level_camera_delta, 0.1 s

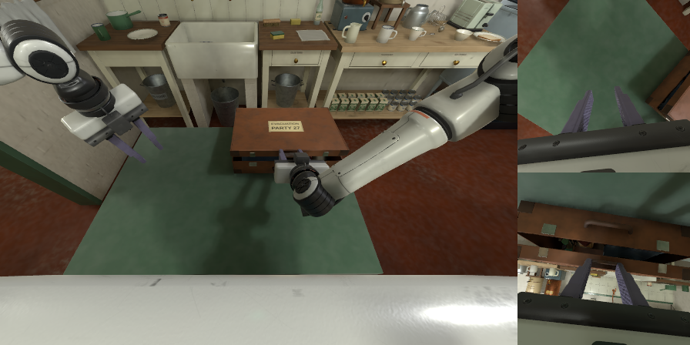R 104 430 377, -1 50 87, -100 0 -1, 50. L -303 357 321, 0 98 18, 65 -14 75, 45. Base. Head 0 55. Camera 559, 0 82 57, 100 0 0

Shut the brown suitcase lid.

R501505498499501500497 L500501500 B500500500
